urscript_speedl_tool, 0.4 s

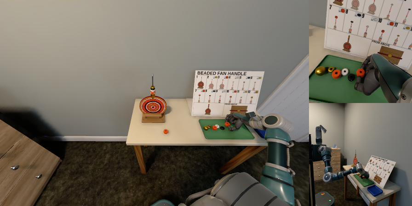R 440 535 387, -41 91 6, 17 1 99, 12, tips 17 28 107, 18 64 108, 7 45 63, -10 43 56, -22 42 51. Base. Head -25 42. Camera 557, 0 67 74, 100 0 0

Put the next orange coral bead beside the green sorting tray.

speedl(in_tool([-0.004, 0.002, 0.015, 0.00, 0.00, 0.00]), a=5)
rq_move(255)
set_thumb([0.000, 0.000, 0.000])
set_index([0.000, 0.000, 0.000])
set_middle([0.000, 0.000, 0.000])
set_ring([0.000, 0.000, 0.000])
set_little([0.000, 0.000, 0.000])
set_base([0.000, 0.000, 0.000])
set_head([0.00, 0.00])
